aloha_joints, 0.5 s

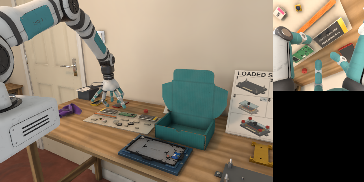R joints -3 60 69 0 45 16, 750 41 73, 10 0 -100, 97 -21 10, 58, tips 0 -37 139, 113 -36 129, 22 30 139, -22 30 139, -112 -36 129. Torso joints 742. Base. Camera -210 -449 442, 91 32 -27, 32 -95 -4
[-0.058, 1.051, 1.206, -0.001, 0.782, 0.275, 0.37, 0.000, -0.037, 0.139, 0.113, -0.036, 0.129, 0.022, 0.030, 0.139, -0.022, 0.030, 0.139, -0.112, -0.036, 0.129, 0.742, 0.000, 0.000, 0.000]

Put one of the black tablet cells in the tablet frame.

[-0.091, 1.264, 0.864, -0.001, 1.008, 0.249, 0.37, 0.000, -0.037, 0.139, 0.112, -0.037, 0.129, 0.022, 0.030, 0.139, -0.022, 0.030, 0.140, -0.112, -0.036, 0.129, 0.742, 0.000, 0.000, 0.000]
